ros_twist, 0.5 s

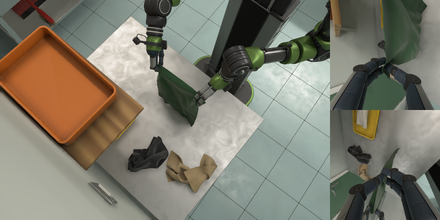R 387 -138 1094, 24 28 -93, -85 -39 -34, 0, tips 0 -4 144, 12 2 147, -12 0 147. L 384 74 1093, 74 -18 -65, -64 12 -76, 0, tips 0 6 145, 12 -4 148, -12 -4 147. Base. Camera 729 210 2141, -21 -19 -96, -66 75 0

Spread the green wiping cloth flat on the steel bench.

right_twist: {linear: {x: 0.091, y: -0.001, z: -0.061}, angular: {x: -0.05, y: 0.01, z: -0.01}}
right_gripper: {position: 0.000}
right_thumb: {thumb_x: 0.000, thumb_y: 0.000, thumb_z: 0.000}
right_index: {index_x: 0.000, index_y: 0.000, index_z: 0.000}
right_middle: {middle_x: 0.000, middle_y: 0.000, middle_z: 0.000}
left_twist: {linear: {x: 0.090, y: -0.002, z: -0.061}, angular: {x: 0.03, y: 0.11, z: 0.03}}
left_gripper: {position: 0.000}
left_thumb: {thumb_x: 0.000, thumb_y: 0.000, thumb_z: 0.000}
left_index: {index_x: 0.000, index_y: 0.000, index_z: 0.000}
left_middle: {middle_x: 0.000, middle_y: 0.000, middle_z: 0.000}
cmd_vel: {linear: {x: 0.000, y: 0.000}, angular: {z: 0.000}}
